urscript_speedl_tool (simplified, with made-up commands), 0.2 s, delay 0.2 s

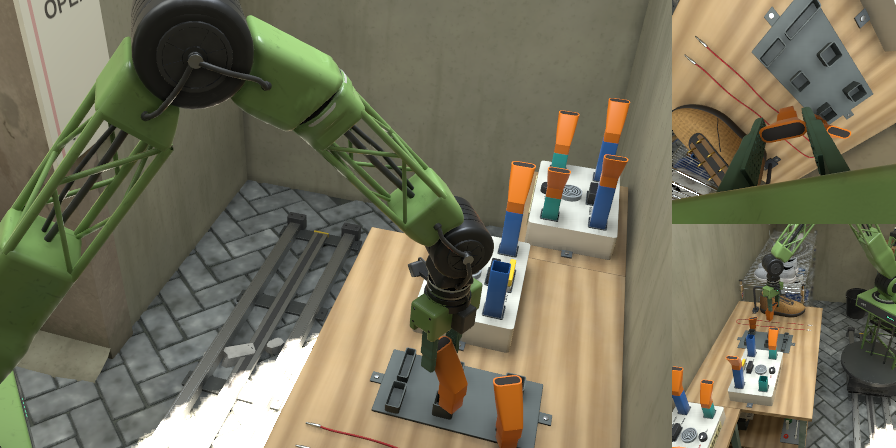R 171 880 861, 0 100 1, 73 -1 68, 45. Base. Camera 1049, 0 58 81, 100 -1 0

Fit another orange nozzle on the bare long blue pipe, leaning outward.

speedl(in_tool([0.004, 0.154, -0.069, -0.01, 0.01, -1.34]), a=5)
rq_move(167)
set_base([0.000, 0.000, 0.00])
